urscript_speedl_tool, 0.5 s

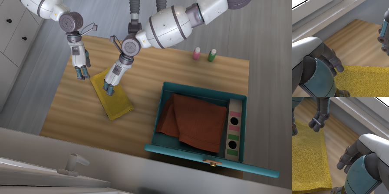R -343 1024 567, 3 100 -6, -4 -6 -100, 46, tips 21 25 153, 30 91 155, 6 91 155. L -202 1017 480, -17 99 2, 48 6 88, 46, tips 21 -25 153, 30 -91 154, 6 -91 155. Camera 1873, -4 93 37, 100 4 0

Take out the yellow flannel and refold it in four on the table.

speedl(in_tool([0.007, 0.003, 0.006, 0.00, 0.08, -0.70]), a=5) # right
rq_move(157) # right
set_thumb([0.000, 0.000, 0.000]) # right
set_index([0.000, 0.000, 0.000]) # right
set_middle([0.000, 0.000, 0.000]) # right
speedl(in_tool([0.076, 0.095, 0.012, 0.20, 0.09, -0.58]), a=5) # left
rq_move(157) # left
set_thumb([0.000, 0.000, 0.000]) # left
set_index([0.000, 0.000, 0.000]) # left
set_middle([0.000, 0.000, 0.000]) # left
